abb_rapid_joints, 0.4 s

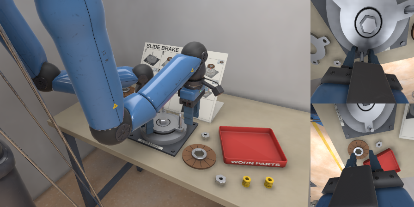R joints 6 -1 112 0 -111 -104, 419 -255 140, 0 -1 -100, 99 13 0, 41. L joints -46 10 84 0 -94 24, 368 -85 53, 0 0 -100, -38 -92 0, 41. Torso joints 830. Base. Camera -140 -574 586, 65 56 -52, 63 -77 -4
T_ROB_R: MoveAbsJ [6.3,-0.9,112.4,-0.3,-111.3,-104.0], vmax, fine, tool0;
T_ROB_R: g_MoveTo 40.6;
T_ROB_L: MoveAbsJ [-46.2,9.8,83.8,0.0,-93.7,23.7], vmax, fine, tool0;
T_ROB_L: g_MoveTo 40.9;
Set_torso [830.2];
Set_base [0.0,0.0,0.0];

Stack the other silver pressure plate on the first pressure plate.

T_ROB_R: MoveAbsJ [-4.0,3.0,107.0,0.0,-109.9,-93.6], vmax, fine, tool0;
T_ROB_L: MoveAbsJ [-46.2,9.8,83.7,0.0,-93.7,23.7], vmax, fine, tool0;
Set_base [0.1,0.1,0.0];
